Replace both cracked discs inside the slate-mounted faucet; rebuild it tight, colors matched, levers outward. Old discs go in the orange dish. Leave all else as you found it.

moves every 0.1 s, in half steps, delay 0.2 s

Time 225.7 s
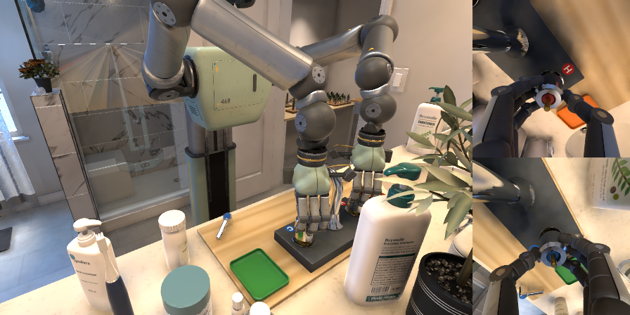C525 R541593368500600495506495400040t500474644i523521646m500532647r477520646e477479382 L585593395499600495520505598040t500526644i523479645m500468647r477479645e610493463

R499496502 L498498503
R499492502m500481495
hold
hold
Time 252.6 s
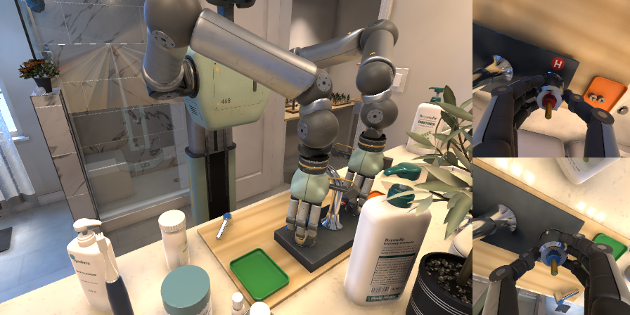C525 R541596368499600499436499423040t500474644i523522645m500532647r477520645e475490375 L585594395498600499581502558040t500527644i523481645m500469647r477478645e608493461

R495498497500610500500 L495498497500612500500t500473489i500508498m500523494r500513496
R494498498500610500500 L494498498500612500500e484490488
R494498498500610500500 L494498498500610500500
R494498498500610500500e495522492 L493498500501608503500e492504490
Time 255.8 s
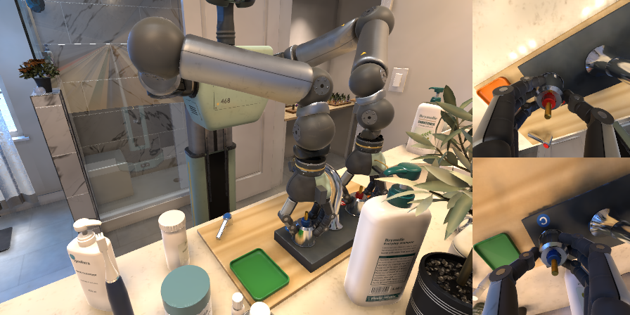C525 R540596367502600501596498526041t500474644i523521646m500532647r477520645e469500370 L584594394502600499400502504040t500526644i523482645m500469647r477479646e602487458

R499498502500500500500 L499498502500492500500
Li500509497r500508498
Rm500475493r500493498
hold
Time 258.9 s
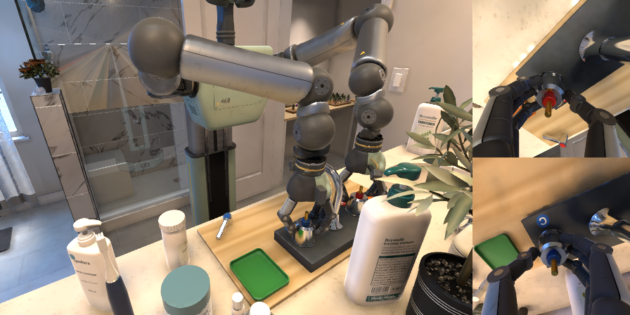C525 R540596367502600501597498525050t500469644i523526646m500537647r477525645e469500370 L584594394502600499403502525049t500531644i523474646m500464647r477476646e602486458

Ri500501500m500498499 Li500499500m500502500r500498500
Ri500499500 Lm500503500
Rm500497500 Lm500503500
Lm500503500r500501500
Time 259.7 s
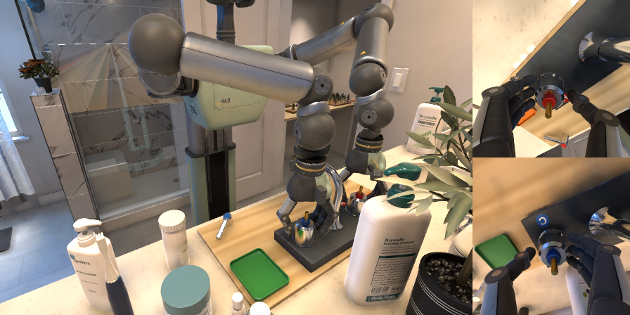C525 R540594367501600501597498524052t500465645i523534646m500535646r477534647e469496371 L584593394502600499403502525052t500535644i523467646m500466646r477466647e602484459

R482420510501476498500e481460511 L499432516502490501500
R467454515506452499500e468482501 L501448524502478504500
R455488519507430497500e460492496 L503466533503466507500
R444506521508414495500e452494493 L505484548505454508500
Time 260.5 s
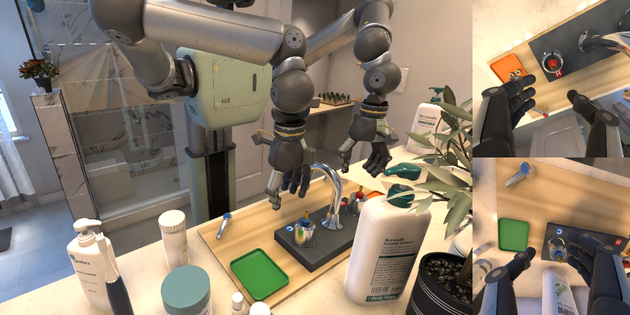C525 R526578373502599510552490585051t500465645i523534646m500534646r477534647e451484372 L585576407494600502402495482051t500535644i523467646m500466646r477466647e611480475

R439518525510406485500e448504500 L505522577513428509500
R440518523508408484500e448506500 L505520574516430508500
R437518524509406482500e450506501 L505520577519430507500
R439520525508406479500e451516499 L505522574519432507500
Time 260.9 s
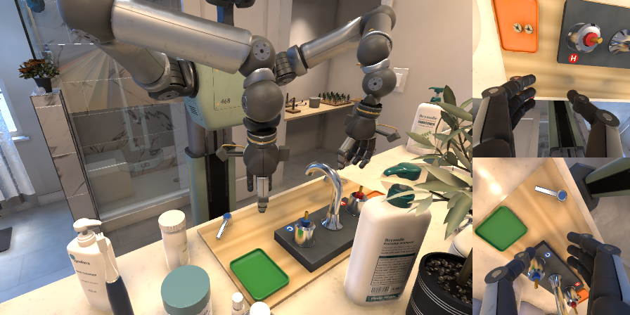C525 R512582378502598518482483597051t500465645i523534646m500534646r477534647e438485372 L587581424485599506426492433051t500535644i523467646m500466646r477466647e621487489

R442520524507410478500e447532494 L504524569518436505500
R446520522507416478500e451538495 L505524560517444504500
R449524520507426481500 L503528552517454504500
R463536514504448486500 L501534536512468503500
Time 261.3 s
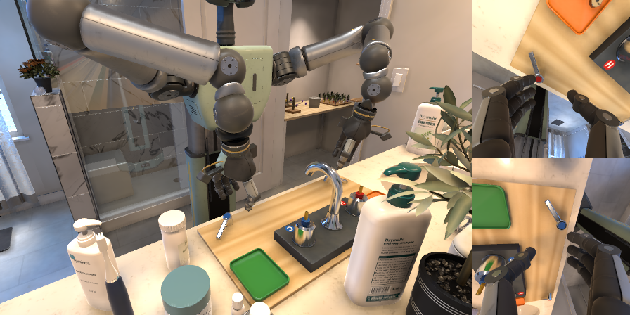C525 R500586384503597526423486562051t500465645i523534646m500534646r477534647e426491372 L588586439476597509468501405051t500535644i523467646m500466646r477466647e627494501

R480542509503470492500e492530490 L502536520506484502500
R493528503502488497500e501526491 L501522510503494499500
hold
R499498502
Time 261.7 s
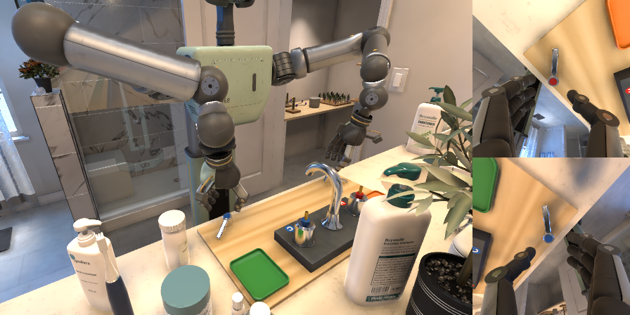C525 R493594386502595530405492531051t500465645i523534646m500534646r477534647e422496371 L588593446472595511488508401051t500535644i523467646m500466646r477466647e629499504

hold
L499498502
hold
L501500498
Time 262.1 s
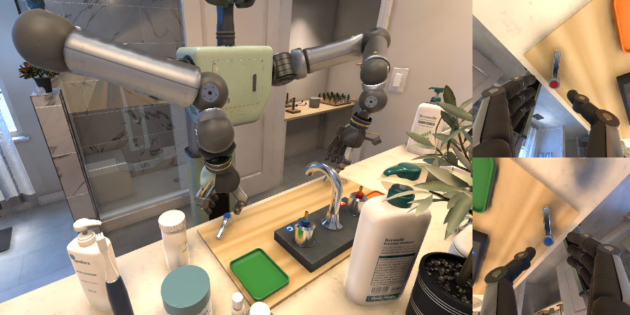C525 R493595386502595530405492531051t500465645i523534646m500534646r477534647e422497371 L588593446472595511488508401051t500535644i523467646m500466646r477466647e629499504

R499500502
hold
hold
hold
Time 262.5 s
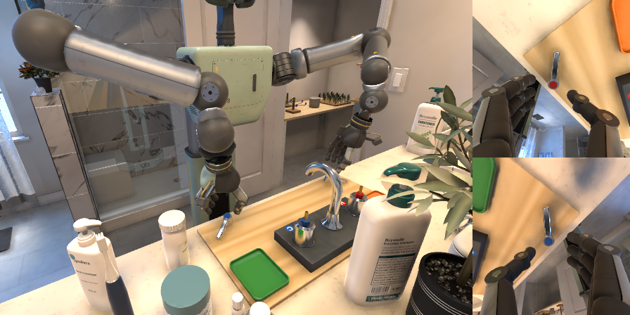C525 R493595386502595530405492531051t500465645i523534646m500534646r477534647e422497371 L588593445472595511488508401051t500535644i523467646m500466646r477466647e629499504

hold
R498530496500502500500t500504499i500497500m500497500r500497500 L502530501500498500500t500497500i500503500m500503500r500503500
R496558491500506500500t500506499i500493500m500493500r500493500e507544485 L503560502t500494500i500506500m500507500r500507500
R497558493i500490500m500490500r500495500e502548485 L503558502499498502500t500490500i500504500m500505500r500505500
R498540496t500505500i500495500m500495500r500495500 L502538501t500496500i500504500m500505500r500505500
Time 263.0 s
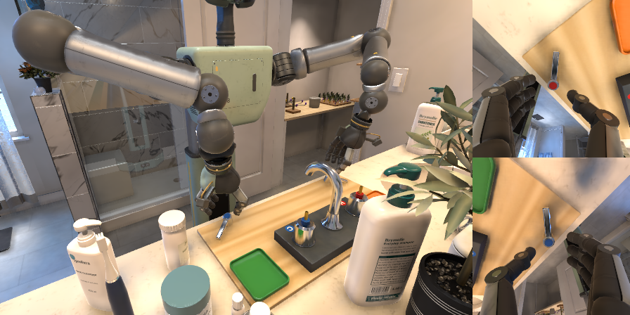C525 R493599386502595530406492533048t500466645i523532646m500532646r477532647e423501369 L589598446472595511489508401049t500534644i523468646m500468647r477468647e629502503

R496518502t500504500i500496500m500496500r500495500 L498518503t500496500i500504500m500505500r500505500
Rt500504500i500498500m500498500r500495500 Lt500496500i500504500r500505500
Rr500499500 Lt500500501i500499500m500501500r500501500
Rt500509498i500495499m500495499r500496499 Lt500494499i500502500m500503499r500503499
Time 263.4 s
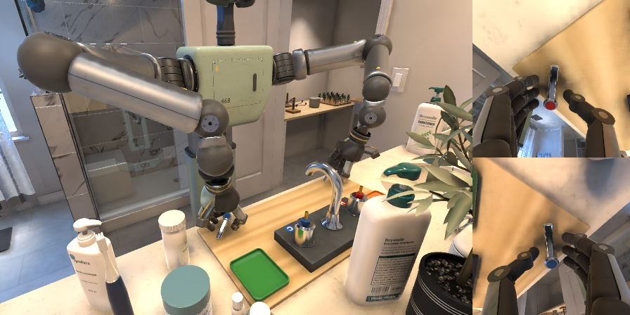C525 R493607385503595530406492534035t500472645i523525646m500525646r477526647e423505368 L589606445471595510489508401036t500528644i523473646m500474647r477474647e630505502

R500498500t500502500i500498500m500498500r500497500 Lt500499500i500501500m500502500r500502500
Rt500504500i500496500m500496500r500495500 Lt500496500i500504500m500504500r500505500
Rt500503501i500496501m500497501 Lt500496500i500504500m500504500
Rm500496500r500496500 Li500504500m500504500r500505500
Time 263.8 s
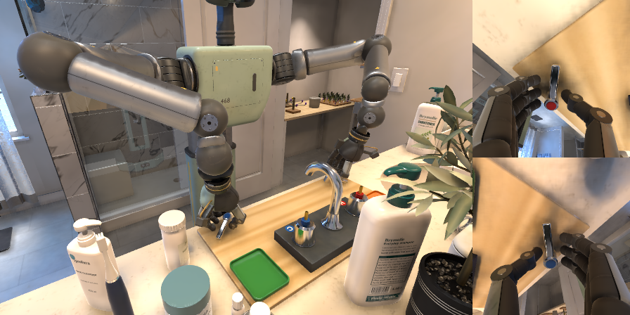C525 R493606385503595530406492534027t500477644i523522646m500522646r477522646e423505368 L589605445471595510489507401030t500525644i523475646m500477646r477477646e630505502

Rt500504500i500495500m500496500r500496500 Lt500496500i500504500m500504500r500505500
Rt500504500i500495500m500495500r500496500 Lt500496500i500504500m500504500r500505500
Rt500504500i500495500r500496500 Lt500496500i500504500m500504500r500505500
Rt500504500i500495500m500495500r500495500 Lt500496500i500504500m500504500r500505500
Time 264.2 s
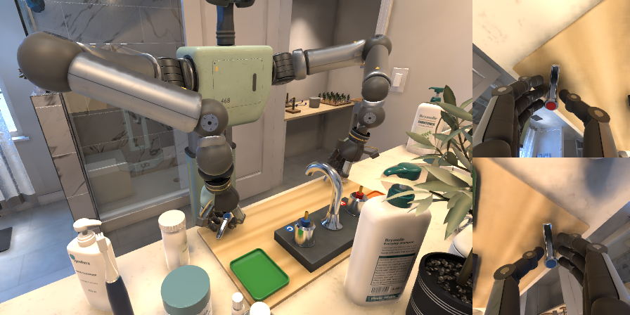C525 R493606385503595530406492534019t500480645i523517647m500517646r477518646e423505368 L589605445471595510489507401021t500521644i523480646m500482646r477483646e630505502

Rt500502500i500495500m500495500r500495500 Lt500496500i500504500m500504500r500505500
Rt500499500i500494500m500495500r500501500 Lt500501500i500504500m500504500r500499500
Ri500500499m500495500 Li500504500m500504500
Rm500495500 Li500504500m500504500
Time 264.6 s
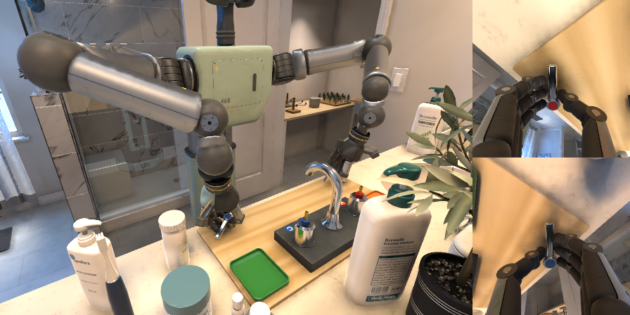C525 R493606385503595530406492534012t500483645i523512647m500512647r477514647e423505368 L589605445471595510489507401013t500517645i523484646m500486646r477487647e630505502

Rt500501500i500498500m500499500r500499500 Li500504500m500504500
Rt500512496i500492498m500495498r500493498 Li500504500m500504500
Rt500522491i500487496m500490495r500488496 Li500505500m500505500
Rt500528486i500485493m500486493r500485494 Li500505500m500499500
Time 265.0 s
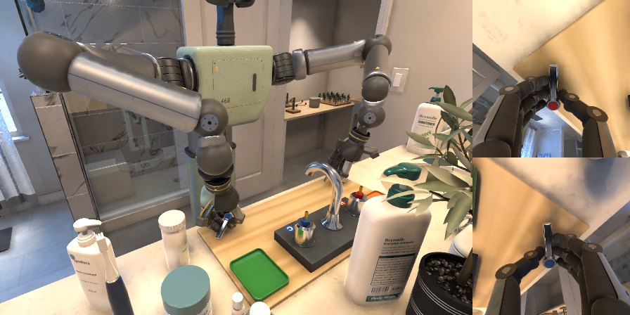C525 R493606385503595530406492534011t500481645i523511647m500510647r477515647e423505368 L589605445471595510489507401011t500519645i523488646m500490647r477485647e630505502

Rt500526486m500486493 Li500505500m500499500
Rt500526486i500485493m500485493r500484494 Lt500493498i500502499m500504498r500504499
Lt500483493i500506496m500510496r500509496
Lt500474488i500511494m500515494r500514495
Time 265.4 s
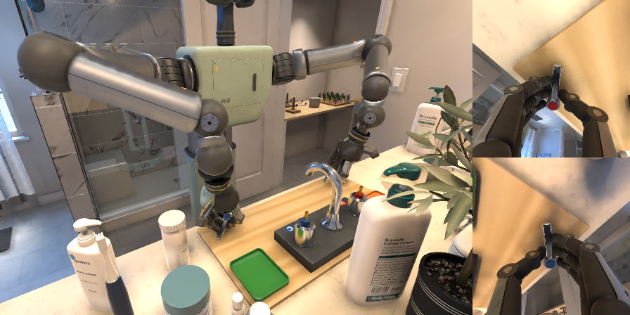C525 R493606385503595530406492534007t500484644i523509646m500509646r477514646e423505368 L589605445471595510489507401012t500520645i523493647m500491647r477485647e630505502

Lt500474487i500513494m500515494r500514495
Lm500515493r500514495
Li500513494r500514494
hold
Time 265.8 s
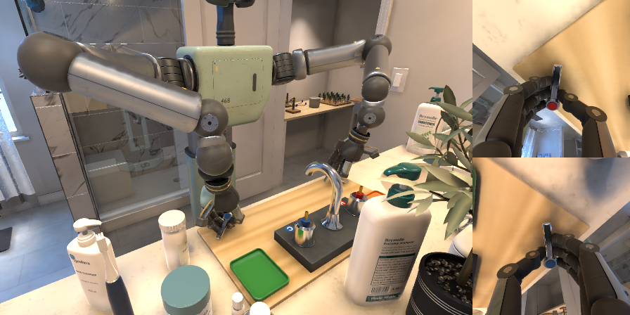C525 R493606385503595530406492534007t500484644i523509646m500509646r477514647e423505368 L589605445471595510489508401007t500517644i523493646m500492647r477487646e630505502

hold
hold
hold
L498498503
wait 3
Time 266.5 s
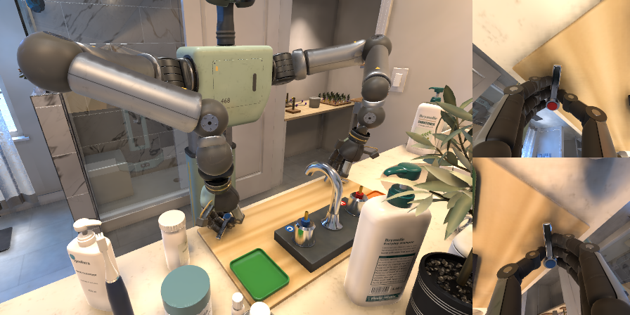C525 R493606385503595530406492534007t500484644i523509646m500509646r477514647e423505368 L589605446471595510489508401007t500517644i523493646m500492646r477487646e630505502

R499460502 L499458502
R499418502 L499416502e490458512
R498392503 L499392502
R498386503 L498386503
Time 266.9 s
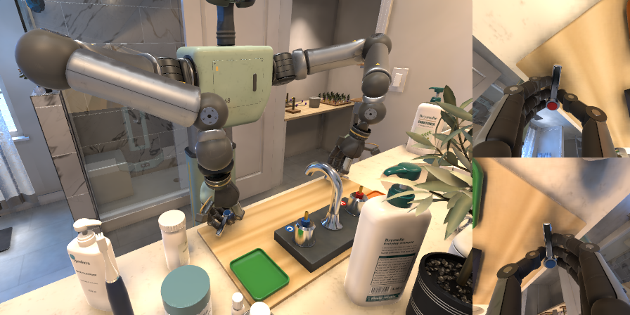C525 R493598384503595530406492534007t500484644i523509646m500509646r477514647e421501370 L589597445471595510489507401007t500517644i523493646m500492646r477487646e629500505

R504394500499502502500e498450518 L499394494501498498500
R517410496498506503500e515442517 L500410481502494497500e477442488
R541442484496516507500e548442510 L500442455505482492500e470440457
R566468471491526511500e579452498 L499468428507472485500e469454426
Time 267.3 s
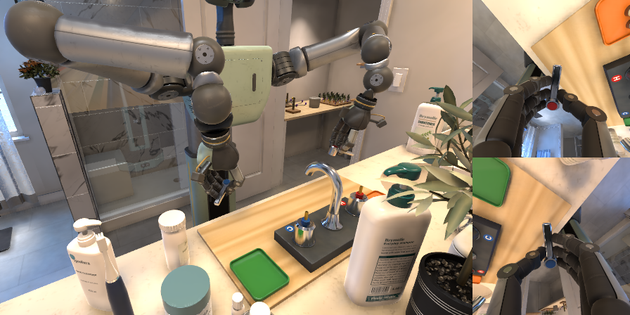C525 R494576384503596529407492536007t500484644i523509646m500509646r477514647e420490374 L589574444473596510491508401007t500517644i523493646m500492646r477487646e626489508

R587488463487536513500e604470493 L497490404506464483500e466472400
R602496459486542515500e619480493 L498498387506458480500e459480389
R609498456484544514500e629488499 L497500382504454479500e448486384
R605500458484544511500e625484513 L496500388503454481500e436480393
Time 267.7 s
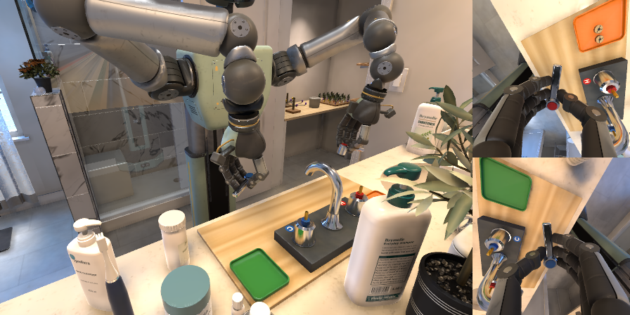C525 R512571376499598520421487559007t500484644i523509646m500509646r477514647e441482373 L589570423482598509519513403007t500517644i523493646m500492646r477487646e618482488

R596504464483542508500e618484523 L495502397501456479500e433486400
R580508468484534506500 L494508413499464483500e443504414
R551520480488522504500 L495522445498478489500
R524528492494512501500 L500528474497488493500
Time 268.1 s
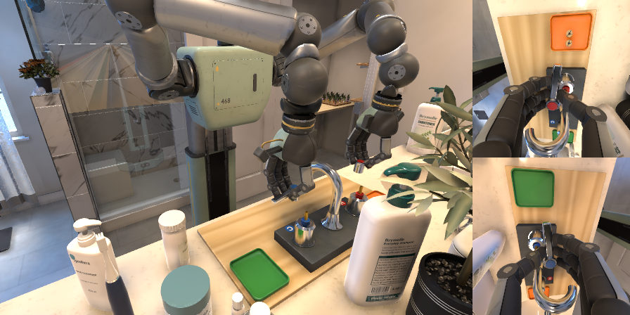C525 R534573367496599509443490581007t500484644i523509646m500509646r477514647e466480377 L589572401493599508550510414007t500517644i523493646m500492646r477487646e605479467

R506520499 L502518494m500516492
R499504502498500499500 L499504502
hold
hold
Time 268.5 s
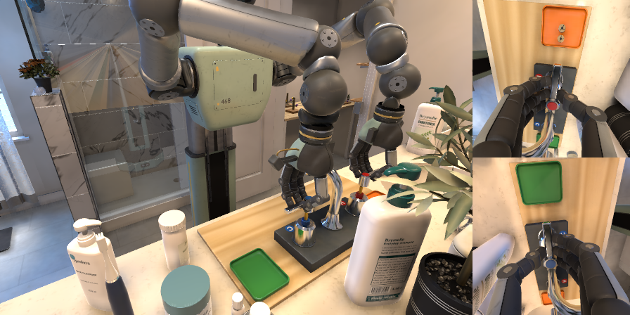C525 R537577365495600507447492585007t500484644i523509646m500509646r477514647e470482377 L589576397496600507555508417007t500517644i523493646m500492646r477487646e604482463

hold
hold
hold
hold
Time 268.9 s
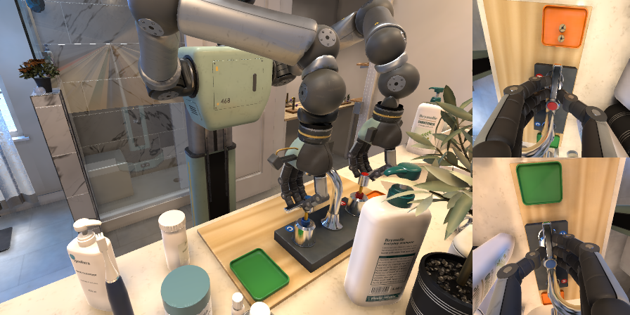C525 R537577365496600507447492585007t500484644i523509646m500509646r477514647e470482377 L589576397496600506555508417007t500517644i523493646m500492646r477487646e604482463

hold
L498500503
L498500503
R498502503 L497502505
R498506503t500525487r500484493 L498506503
R499508502 L498508503
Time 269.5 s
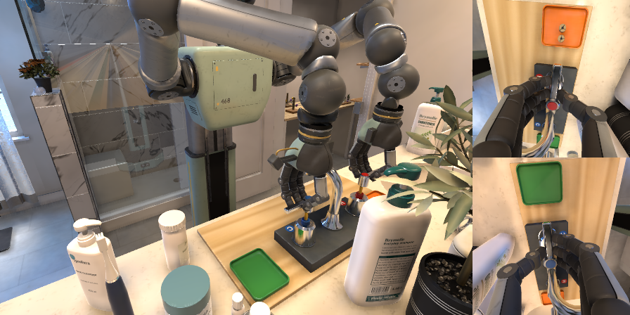C525 R537577365496600507447492585007t500484644i523509646m500509646r477514647e470482377 L589576397496600506555508417007t500517644i523493646m500492646r477487646e604482464

R499510502 L498508503
R499510502 L499508502
R498508503 L499508502
R499510502 L501510503
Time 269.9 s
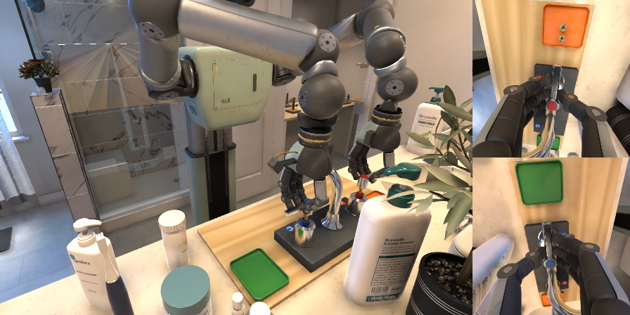C525 R537579365496600507447492585007t500484644i523509646m500509646r477514646e470484376 L588578397496600506555508417007t500517644i523493646m500493646r477487646e604483463

R499508502 L501508503
R498508503 L500508504
R498508503 L498508503
R499508502 L499510502
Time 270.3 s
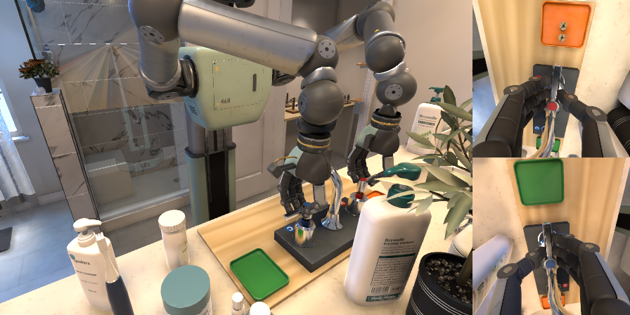C525 R537582365496600507447492585007t500484644i523509646m500509646r477514646e470485376 L589580397495600506555508417007t500517644i523493646m500493646r477487646e605485463

R501508503 L501510503
R501506503
hold
L501500503
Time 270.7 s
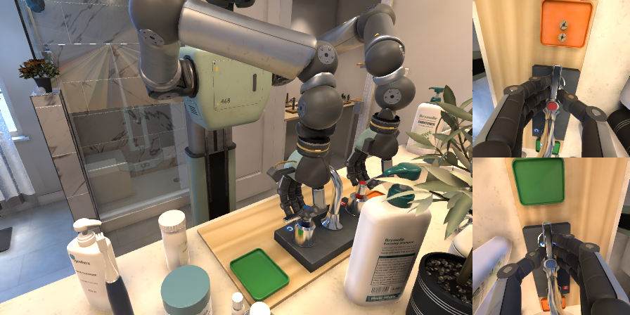C525 R537584365496600507447492585007t500484644i523509646m500509646r477514646e470486375 L589583397495600506555508417007t500517644i523493646m500493646r477487646e605486462

hold
hold
L499498502
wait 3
Rt500516493i500491496m500491496r500490496 L501500503t500485494i500508497m500510496r500508497
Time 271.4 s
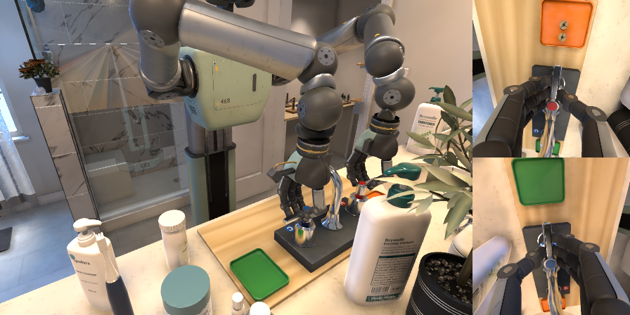C525 R537584365496600507447492585007t500484644i523509646m500509646r477514646e470486375 L589583397496600506555508417007t500517644i523493646m500493646r477487646e605486462

Rt500503499i500498499m500498499r500498499 L501500503500502500500t500497499i500501499m500502499r500501499
R499500502500502500500t500499500i500501500m500501500r500501500 Lt500501500i500499500m500499500r500499500
hold
R501500503500502500500t500500499i500501500m500501500r500501500 Lt500501500
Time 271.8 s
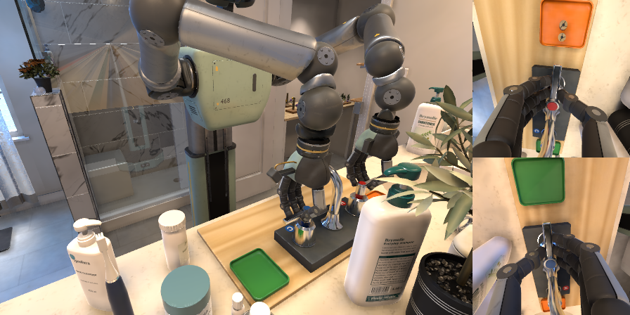C525 R537584365496600507448492585010t500483645i523510647m500510647r477515647e470486375 L589583397496600506554508416009t500518644i523491646m500491647r477486646e605486462

Rt500499500 L498500503500502500500i500499500m500499500r500499500
Rt500496500i500504500m500504500r500504500 L498500503t500504500i500496500m500496500r500496500
R498500503t500491500i500510500m500511500r500507500 Lt500509500i500488500m500489500r500492500
Rt500491500i500512500m500512500r500507500 Lt500510500i500487500m500487500
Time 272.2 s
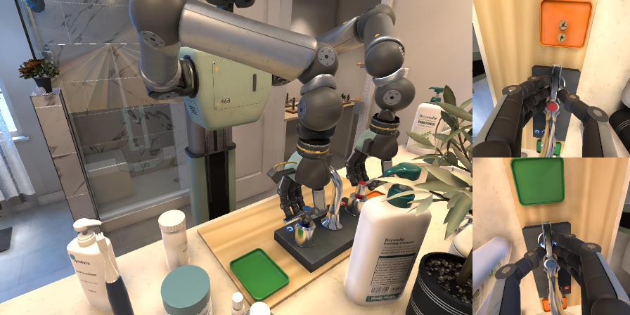C525 R537584365496600507448492585013t500481645i523512647m500512647r477517647e470486375 L589583397496600507553508416013t500520644i523490646m500490647r477484646e605486462

Rt500495500 Lt500506500r500495500
Rt500499500r500502500 Lt500501500
hold
Lt500497500
